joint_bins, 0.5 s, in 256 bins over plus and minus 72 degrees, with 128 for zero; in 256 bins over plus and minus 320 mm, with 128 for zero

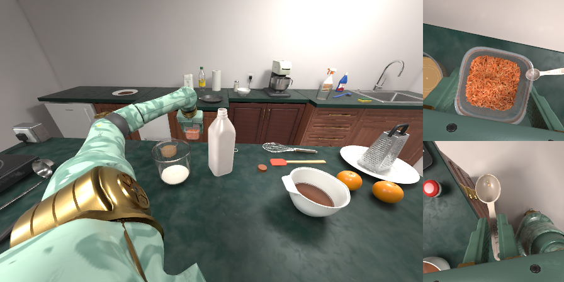R joints 139 28 -104 101 -116 129 77, 447 -163 372, 18 -29 -94, -84 -55 1, 12. L joints 28 85 -14 81 98 -97 -109, 429 683 174, 23 30 -93, 77 -64 -2, 77. Torso joints 337. Base. Head 55 32. Camera 118 74 535, 49 69 -53, 82 -57 0

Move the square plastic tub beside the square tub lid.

128 128 128 128 128 128 128 20 128 128 128 128 128 127 128 173 128 128 128 128 128 128
